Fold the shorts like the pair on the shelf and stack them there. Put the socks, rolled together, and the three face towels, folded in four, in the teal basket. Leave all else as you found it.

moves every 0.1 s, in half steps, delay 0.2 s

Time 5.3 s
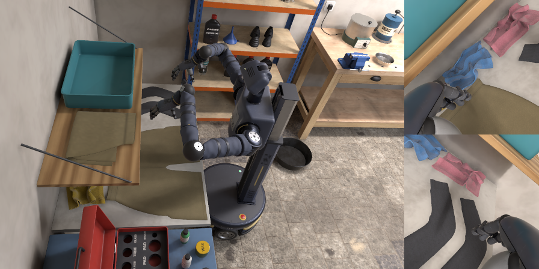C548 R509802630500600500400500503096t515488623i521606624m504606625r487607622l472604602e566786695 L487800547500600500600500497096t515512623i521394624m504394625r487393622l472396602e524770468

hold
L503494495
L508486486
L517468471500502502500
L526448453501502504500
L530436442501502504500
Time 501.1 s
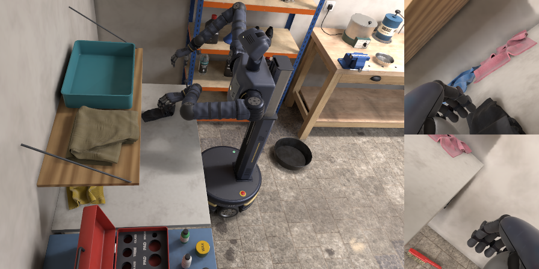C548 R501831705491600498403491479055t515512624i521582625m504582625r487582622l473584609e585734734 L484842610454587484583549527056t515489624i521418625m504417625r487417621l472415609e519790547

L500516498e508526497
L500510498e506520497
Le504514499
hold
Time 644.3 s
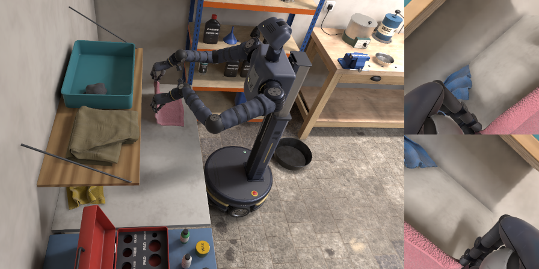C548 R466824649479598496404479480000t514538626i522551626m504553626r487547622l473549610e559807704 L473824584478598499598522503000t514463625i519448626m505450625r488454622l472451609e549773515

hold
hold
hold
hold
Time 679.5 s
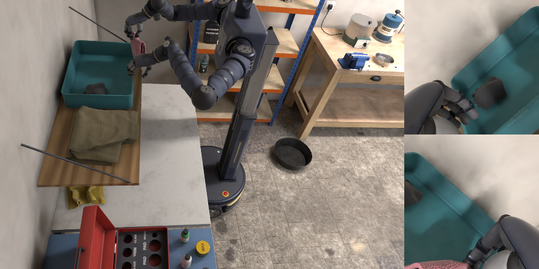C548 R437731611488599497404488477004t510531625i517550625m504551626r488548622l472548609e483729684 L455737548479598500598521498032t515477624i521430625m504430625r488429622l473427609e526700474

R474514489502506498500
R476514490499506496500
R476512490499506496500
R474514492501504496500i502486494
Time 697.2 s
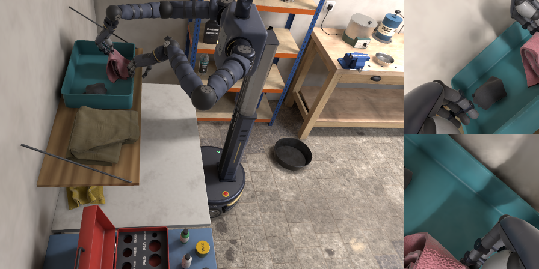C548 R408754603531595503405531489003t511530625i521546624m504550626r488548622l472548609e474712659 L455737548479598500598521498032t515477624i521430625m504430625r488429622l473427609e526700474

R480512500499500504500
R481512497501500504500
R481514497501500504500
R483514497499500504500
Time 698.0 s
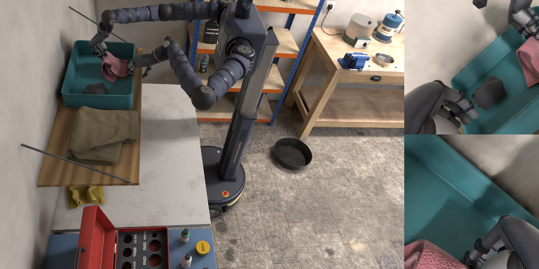C548 R399760602525597503404525489003t511530625i522546624m504550626r488548622l472548609e474713653 L455737548479598500598521498032t515477624i521430625m504430625r488429622l473427609e526700474

R483516497499500504500
R486518499499500506500
R486518499
R486518499501500504500
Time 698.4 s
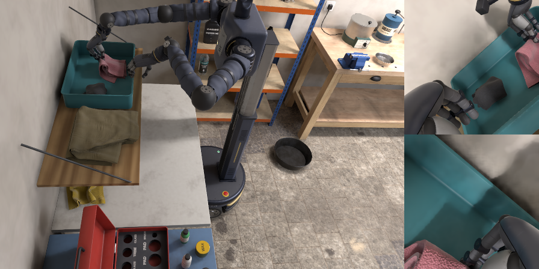C548 R395763602522598502403522489003t511530625i522547624m504550626r488548622l472548609e475714650 L455737548479598500598521498032t515477624i521430625m504430625r488429622l473427609e526700474

R486516499499500504500
R486518501499500506500
R487520498
R491514497
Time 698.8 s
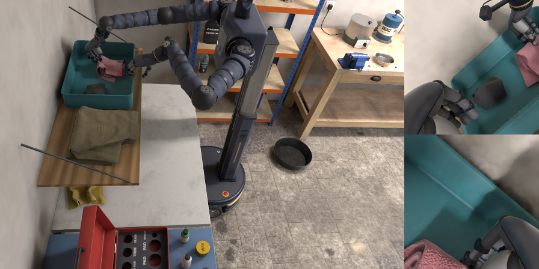C548 R392767602519598502403519488003t511530625i522547624m504550626r488548622l472548609e475715646 L455737548479598500598521498032t515477624i521430625m504430625r488429622l473427609e526700474

R494508499500502502500
hold
hold
hold
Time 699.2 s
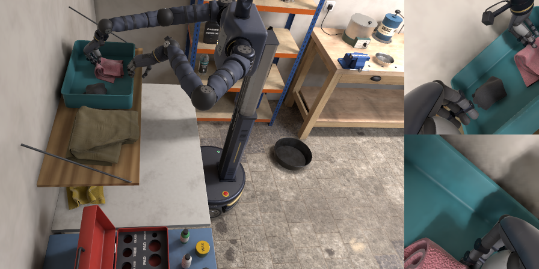C548 R391770601518598502402518489003t511530625i522547624m504550626r488548622l472548609e476715644 L455737548479598500598521498032t515477624i521430625m504430625r488429622l473427609e526700474

hold
hold
R502494500
R504486499498498502500
R504474499499498504500
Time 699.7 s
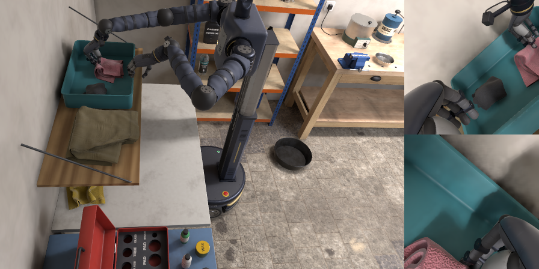C548 R391769601518598502402518489003t511530625i522547624m504550626r488548622l472548609e476715644 L455737548479598500598521498032t515477624i521430625m504430625r488429622l473427609e526700474

R506464501499498506500
R510458498499496506500
R512458498499494506500e494486536
R511458496499492506500e495486531
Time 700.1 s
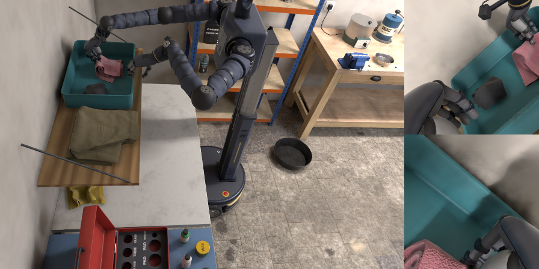C548 R392762601514599502402514487003t511530625i522547624m504550626r488548622l472548609e475715651 L455737548479598501598521498032t515477624i521430625m504430625r488429622l473427609e526700474

R511460496499492506500
R513462496499492504500
R513460496499490504500
R515460493499486504500
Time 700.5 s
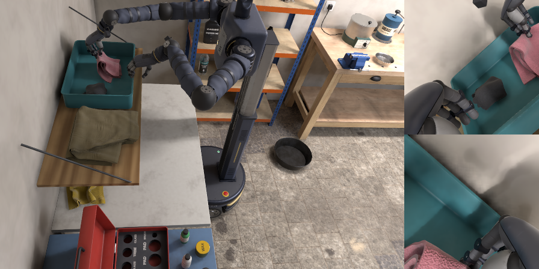C548 R394754600509600502402509481003t511531625i522547624m504550626r488548622l472548609e474713657 L455737548479598501598521498032t515477624i521430625m504430625r488429622l473427609e526700474

R517458493499482504500
R519456491499478504500
R521458490497474505500
R523460490497470505500
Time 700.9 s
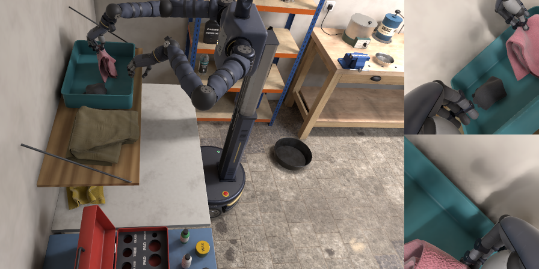C548 R398745598505600502405505469003t512531625i522547625m504550626r488548622l472548609e474711661 L455737548479598501598521498032t515477624i521430625m504430625r488429622l473427609e526700474

R525460489498468502500
R522464488498468502500
R522470486499468504500
R522478486497468505500
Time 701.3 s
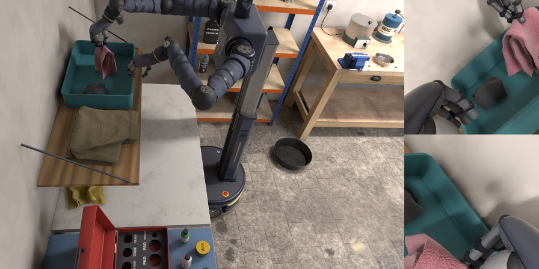C548 R403736596502600501416502445003t513531625i522548625m504550626r488548622l472548609e474709665 L455737548479598500598521498032t515477624i521430625m504430625r488429622l473427609e526700474

R520482486496470503500
R518488487496472503500
R520492484496472503500e501500506
R519496482496472503500t504528490
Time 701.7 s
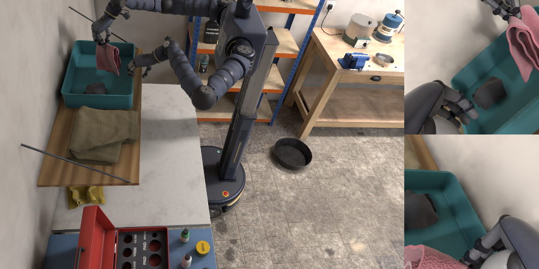C548 R406733593499600499429499430003t514531625i522548625m504550626r488547621l472548609e474710667 L455737548479598501598521498032t515477624i521430625m504430625r488429622l473427609e526700474

R517494483494474503500
R517494481494474503500
R516496479494472503500
R516498479494472503500
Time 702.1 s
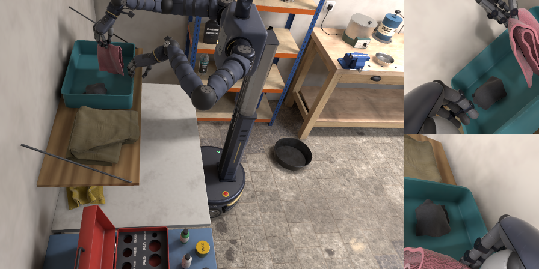C548 R411731588497600495446494416003t514531625i522548625m504550626r488547621l472548609e474710667 L455737548479598500598521498032t515477624i521430625m504430625r488429622l473427609e526700474

R516496479494474503500
R514496477494474503500
R516498477494472503500
R516498475494472501500
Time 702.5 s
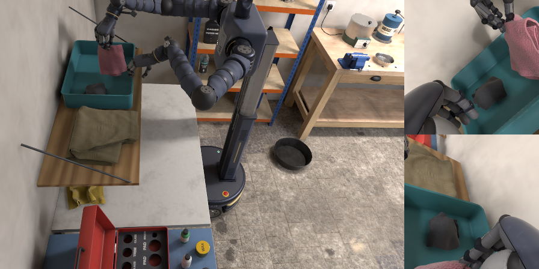C548 R413731584496599491462490408003t515532625i522549625m504550626r488547621l472548609e474712664 L455737548479598500598521498032t515477624i521430625m504430625r488429622l473427609e526700474

R514498475494474501500
R513500473494474501500
R511504474494472501500
R513506471494472499500
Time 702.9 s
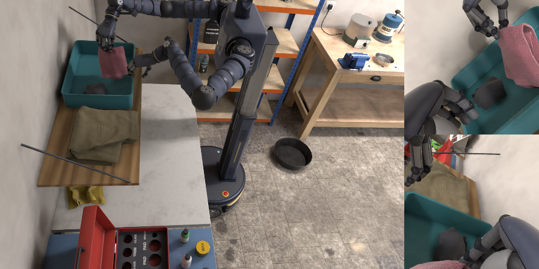C548 R416731578497599486481485403003t516532625i522549625m504550626r488547621l472548609e474713659 L455737548479598500598521498032t515477624i521430625m504430625r488429622l473427609e526700474

R511508470494474499500
R511512470494474501500
R510514468494474501500
R510510476496480501500
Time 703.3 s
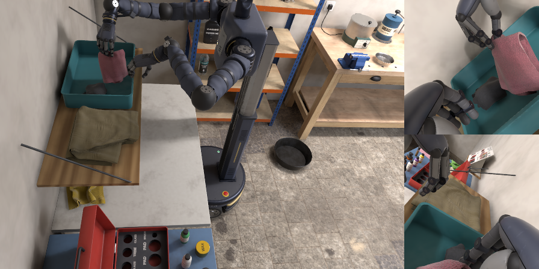C548 R419733572500598481501481402002t516532625i522549625m504549626r488547621l472548609e474712651 L455737548479598500598521498032t515477624i521430625m504430625r488429622l473427609e526700474

R505506485498488500500
hold
R500500500500498500500
hold
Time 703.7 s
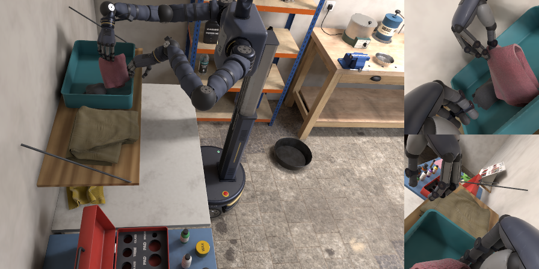C548 R420735568502598479511479403002t516532625i522549625m504549626r488547621l472548609e475711645 L455737548479598501598521498032t515477624i521430625m504430625r488429622l473427609e526700474

hold
hold
hold
hold
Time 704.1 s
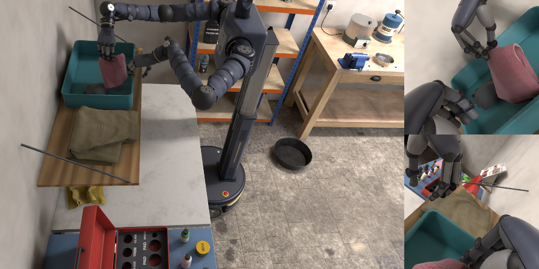C548 R420735568502598479512479403002t517532625i522549625m504549626r488547621l472548609e475711645 L455737548479598500598521498032t515477624i521430625m504430625r488429622l473427609e526700474

hold
hold
hold
hold
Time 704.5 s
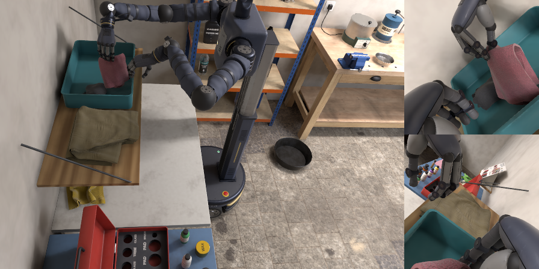C548 R420735568502598479512479403002t517532625i522549625m504549626r488547621l472548609e475711645 L455737548479598500598521498032t515477624i521430625m504430625r488429622l473427609e526700474

hold
hold
hold
hold
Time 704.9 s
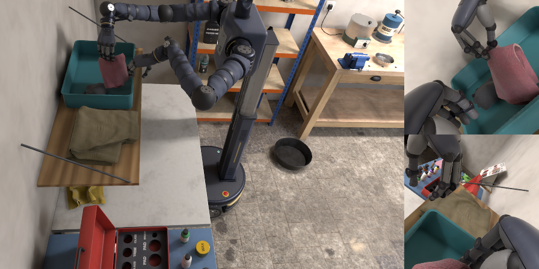C548 R420735568502598479512479403002t517532625i522549625m504549626r488547621l472548609e475711645 L455737548479598501598521498032t515477624i521430625m504430625r488429622l473427609e526700474

hold
hold
hold
hold
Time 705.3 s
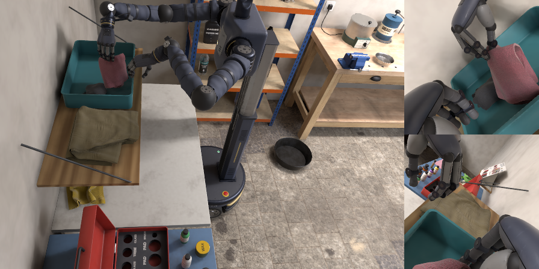C548 R420735568502598479512479403002t517532625i522549625m504549626r488547621l472548609e475711645 L455737548479598500598521498032t515477624i521430625m504430625r488429622l473427609e526700474

hold
hold
hold
hold
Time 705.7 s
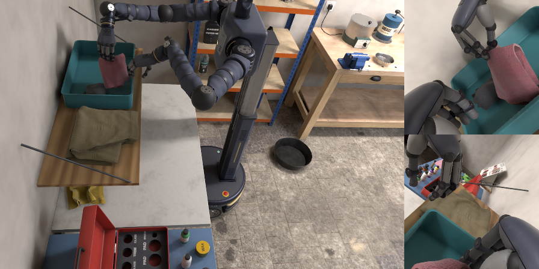C548 R420735568502598479512479403002t517532625i522549625m504549626r488547621l472548609e475711645 L455737548479598500598521498032t515477624i521430625m504430625r488429622l473427609e526700474

hold
hold
hold
hold
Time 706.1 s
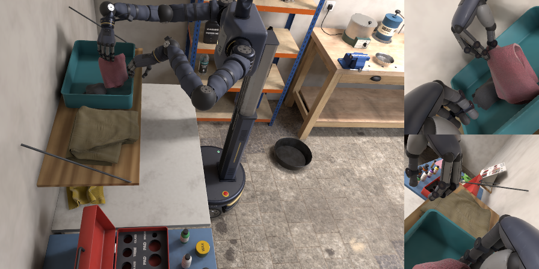C548 R420735568502598479512479403002t517532625i522549625m504549626r488547621l472548609e475711645 L455737548479598500598521498032t515477624i521430625m504430625r488429622l473427609e526700474

hold
hold
hold
R500504500
R500508502
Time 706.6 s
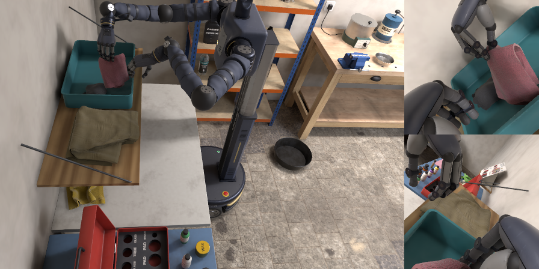C548 R420735568502598479512479403002t517532625i522549625m504549626r488547621l472548609e475711645 L455737548479598500598521498032t515477624i521430625m504430625r488429622l473427609e526700474

R501518504
R499524506
R497528509
R498524511
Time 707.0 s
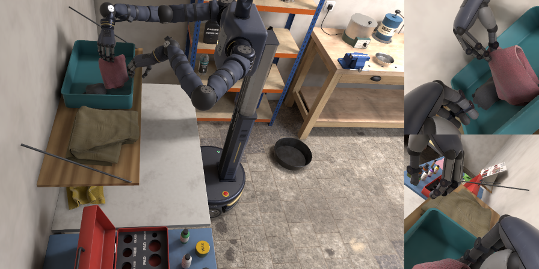C548 R420737568502598479512479403002t517532625i522549625m504549626r488547621l472548609e475713646 L455737548479598501598521498032t515477624i521430625m504430625r488429622l473427609e526700474

R498520513
R499516514
R499514516498500500500
R500512520
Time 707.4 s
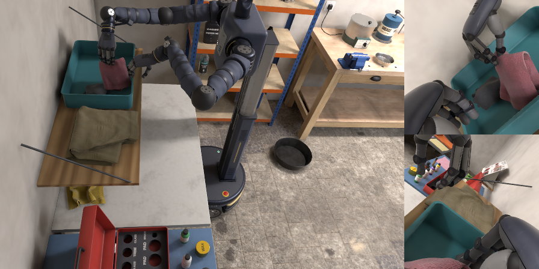C548 R420742570502598479512479403002t517532625i522549625m504549626r488547621l472548609e475716648 L455737548479598501598521498032t515477624i521430625m504430625r488429622l473427609e526700474

R498510525498500498500e500508522
R497510527498500498500e501504526
R497510529e502510524
R497510529498500500500e502512524
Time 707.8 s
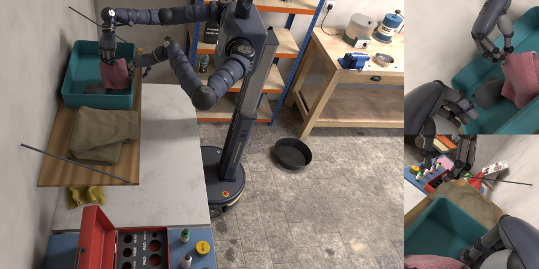C548 R419745575503597478511478403002t517532625i522550625m504549626r488547621l472548609e475718652 L455737548479598501598521498032t515477624i521430625m504430625r488429622l473427609e526700474

R497508529496500501500
R497510529
R499512527
R498510525
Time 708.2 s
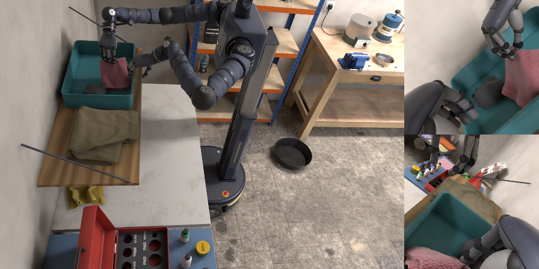C548 R418747581502597476511476404002t516532625i522550625m504549626r488547621l472548609e476721658 L455737548479598501598521498032t515477624i521430625m504430625r488429622l473427609e526700474

R498512523
R498514523
R498514523
R498514523
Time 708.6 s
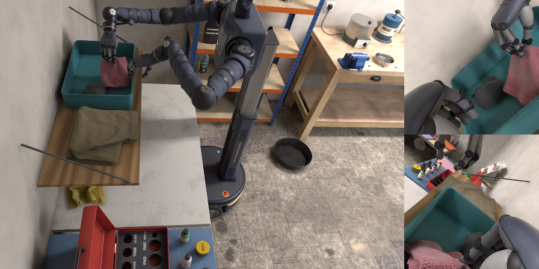C548 R418750586502597476511476404002t516532625i522550625m504549626r488547621l472548609e477723661 L455737548479598501598521498032t515477624i521430625m504430625r488429622l473427609e526700474

R498514523502500500500
R498516523
R498516521
R498516521502500500500
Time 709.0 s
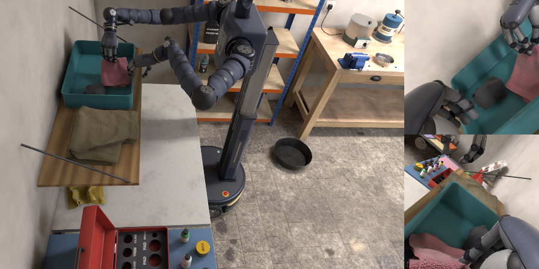C548 R417753591502597477511477403002t516532625i522550625m504549626r488547621l472548609e477724664 L455737548479598500598521498032t515477624i521430625m504430625r488429622l473427609e526700474

R498514521
R498516523
R498516523502500500500
R498516521
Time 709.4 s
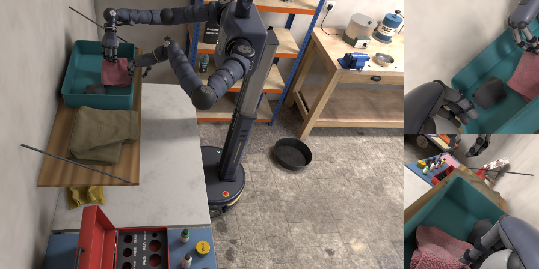C548 R417756596502597478511478403002t516532625i522550625m504549626r488547621l472548609e478726666 L455737548479598501598521498032t515477624i521430625m504430625r488429622l473427609e526700474

R498516521502500502500
R500516522504500501500
R498514523
R498514521504498499500
